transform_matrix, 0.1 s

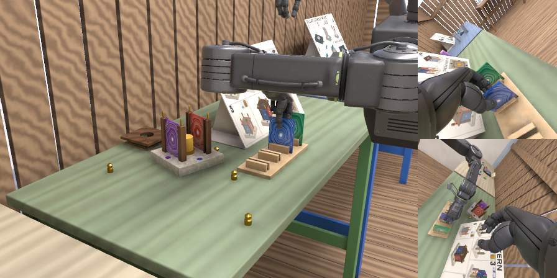R 422 -319 383, 0 0 -100, 45 89 0, 21, tips 12 23 104, 20 56 105, 6 56 105, -8 33 55, -18 33 50. L 375 -152 95, 0 4 -100, 11 99 4, 20, tips 13 -23 105, 20 -56 106, 5 -55 105, -8 -34 55, -18 -33 50. Base. Camera 30 973 502, 43 -83 -36, -89 -46 -1
right matrix: -0.892 0.452 0.000 0.422 0.452 0.892 0.000 -0.319 0.000 0.000 -1.000 0.383; gripper: 0.021; thumb: 0.012 0.023 0.104; index: 0.020 0.056 0.105; middle: 0.006 0.056 0.105; ring: -0.008 0.033 0.055; little: -0.018 0.033 0.050
left matrix: -0.994 0.109 0.005 0.375 0.109 0.993 0.040 -0.152 0.000 0.040 -0.999 0.095; gripper: 0.020; thumb: 0.013 -0.023 0.105; index: 0.020 -0.056 0.106; middle: 0.005 -0.055 0.105; ring: -0.008 -0.034 0.055; little: -0.018 -0.033 0.050
base: 0.000 0.000 0.000

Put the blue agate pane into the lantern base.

right matrix: -0.892 0.452 0.000 0.422 0.452 0.892 -0.001 -0.319 -0.001 -0.001 -1.000 0.383; thumb: 0.012 0.022 0.104; little: -0.018 0.033 0.051
left matrix: -0.994 0.109 0.005 0.375 0.109 0.993 0.039 -0.152 -0.001 0.040 -0.999 0.096; gripper: 0.012; thumb: 0.013 -0.028 0.105; index: 0.020 -0.051 0.106; middle: 0.005 -0.052 0.105; ring: -0.008 -0.034 0.056
